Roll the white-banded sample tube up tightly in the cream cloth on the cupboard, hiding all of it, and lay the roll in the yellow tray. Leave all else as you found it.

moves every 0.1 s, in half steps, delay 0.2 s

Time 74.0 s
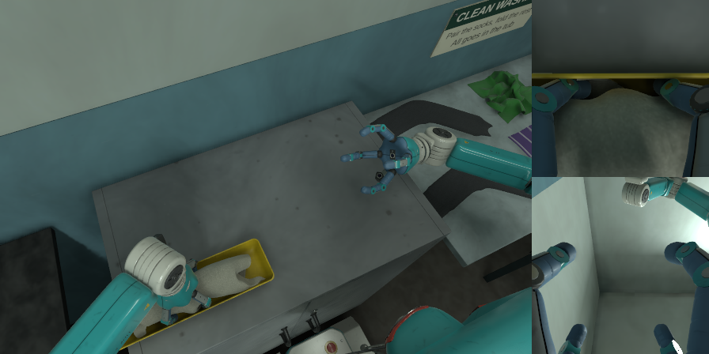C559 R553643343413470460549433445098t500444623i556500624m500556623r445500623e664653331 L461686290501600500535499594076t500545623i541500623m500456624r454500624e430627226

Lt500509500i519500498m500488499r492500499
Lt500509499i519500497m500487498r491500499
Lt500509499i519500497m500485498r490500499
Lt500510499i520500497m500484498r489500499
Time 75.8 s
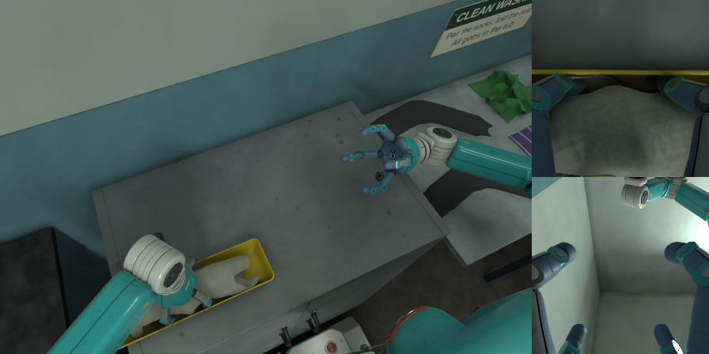C559 R553643343414469460549433445098t500444623i556500624m500556623r445500623e664653331 L461685291501600500535500594081t500548623i547500623m500453624r451500623e430627226

L500470497m500476495
L501460498t500518498i529500493m500471493r482500498
L500456500506500502500t500526495i535500489m500464489r474500495
L498450499513500506500t500523496i537500485m500464488r474500495
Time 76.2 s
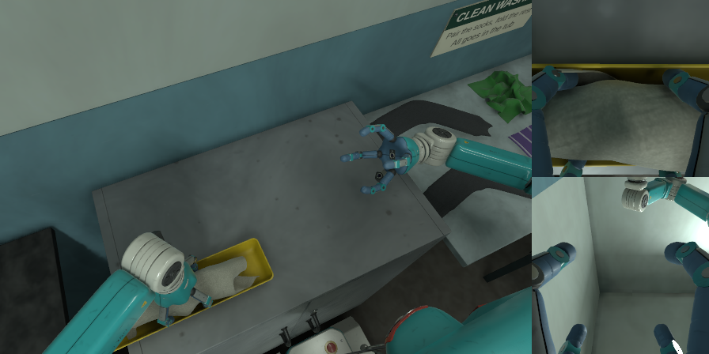C559 R553643343413470460549433445098t500444623i556500624m500556623r445500623e664653331 L461681290500600500535500594095t500555623i555500622m500447622r446500622e429625226

L498438499522500511500t500505501i505500501m500494501r491500500
L500430500531500515500i488500508m500510507r502500503
L500428500537500517500t500492504i480500512m500519511r508500505
L498438499533500516500m500512506r506500503
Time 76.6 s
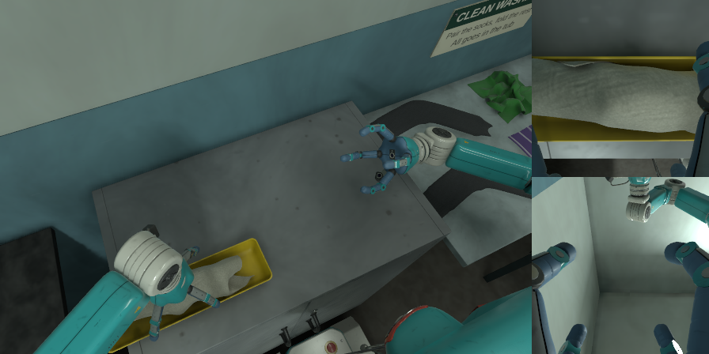C559 R553643343413470460549433445098t500444623i556500624m500556623r445500623e664653331 L461671291496599509536493593126t500581619i593500611m500408612r419500618e428619223

L498456499524500512500t500498501m500504501
L500474500514500505500m500499498
L500488500506500502500m500497498
Lm500496497
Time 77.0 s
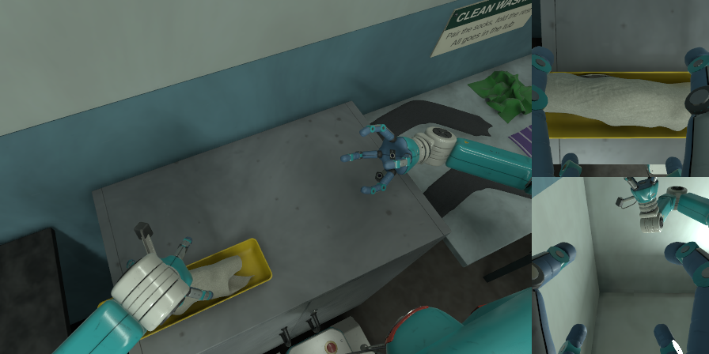C559 R553643343414470460549433445098t500444623i556500624m500556623r445500623e664653331 L460658291485594532537476589126t500573623i574500622m500430626r427500623e427612215

Lm500496497
Lm500496497
Lm500496497
Lm500496497
L500498500m500496497
Lm500496497
Lm500496497
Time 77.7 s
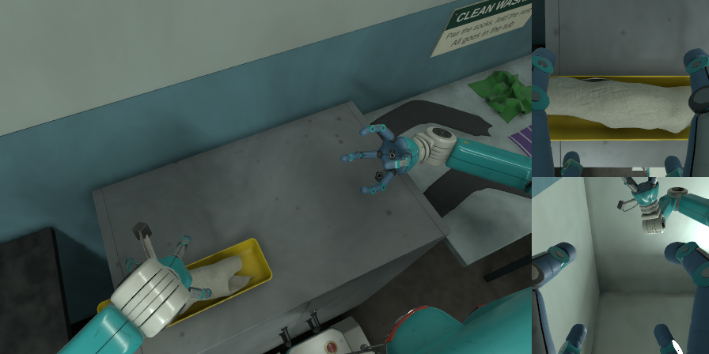C559 R553643343413470460549433445098t500444623i556500624m500556623r445500623e664653331 L460657291484593534538474589126t500573623i573500623m500431626r427500623e427611214

Lm500496497
Lm500496497
Lm500496497
Lm500496497
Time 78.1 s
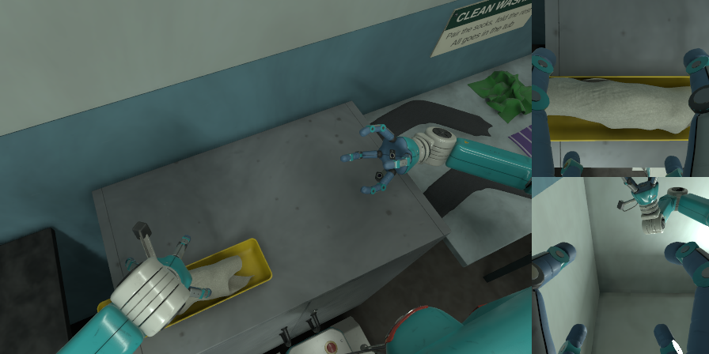C559 R553643343413470460549433445098t500444623i556500624m500556623r445500623e664653331 L460657292484593534538474589126t500573623i573500623m500431626r427500623e427611215

Lm500496497
Lm500496497
Lm500496497
Lm500496497
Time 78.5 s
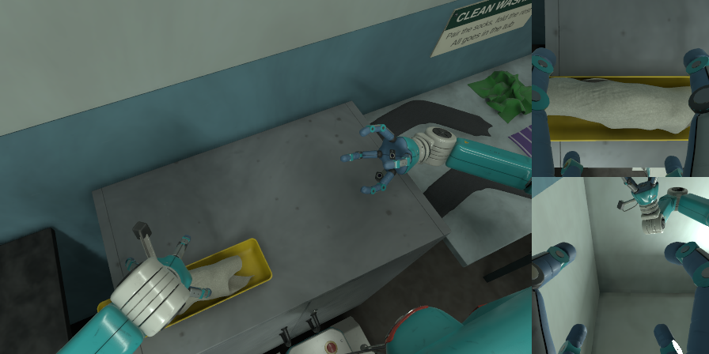C559 R553643343413470460549433445098t500444623i556500624m500556623r445500623e664653331 L460657292484593534538474589126t500573623i573500623m500432626r427500623e427611215

Lm500496497
Lm500496497
Lm500496497
Lm500496497
Lm500495497
Lm500495497
Lm500495497
Lm500496497
Lm500496497
Lm500496497
Lm500496497
Lm500496497
Lm500495497
Lm500495497
Lm500495497
Lm500496497
Lm500496497
Lm500496497
Lm500496497
Lm500496497
Lm500495497
Lm500495497
Lm500495497
Lm500496497
done
